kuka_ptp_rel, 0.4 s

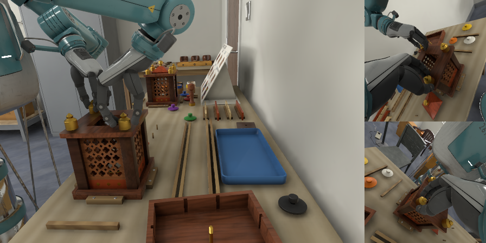R joints 74 -1 -87 42 101 -106 -136, 429 -51 1000, -1 1 -100, -100 -2 1, 27, tips 15 26 125, 24 68 125, 6 68 126. L joints 37 36 -72 135 16 -84 54, 316 60 1001, -1 -1 -100, -88 48 0, 27, tips 15 -26 124, 24 -68 125, 6 -68 126. Torso joints 450. Base. Camera 590 -494 1153, -9 94 -34, 100 8 -5

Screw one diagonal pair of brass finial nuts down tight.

R: PTP_REL {A1 0.26, A2 -2.18, A3 -0.89, A4 -2.48, A5 -1.71, A6 -2.00, A7 -5.12}
R: GRIP(27.7)
L: PTP_REL {A1 -1.05, A2 -1.96, A3 0.25, A4 -0.11, A5 -2.72, A6 -4.35, A7 3.67}
